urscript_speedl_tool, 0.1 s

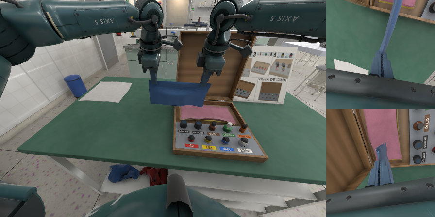R 159 199 394, 3 98 22, -9 22 -97, 2. L -37 198 415, 0 97 23, -11 22 -97, 2. Base. Head 6 40. Camera 1183, 0 64 76, 100 0 0

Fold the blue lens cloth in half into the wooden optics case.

speedl(in_tool([0.121, -0.026, 0.015, 0.00, 0.00, 0.00]), a=5) # right
rq_move(255) # right
speedl(in_tool([0.127, -0.028, 0.006, 0.06, 0.07, -0.01]), a=5) # left
rq_move(255) # left
set_base([0.000, 0.000, 0.00])
set_head([0.00, 0.00])
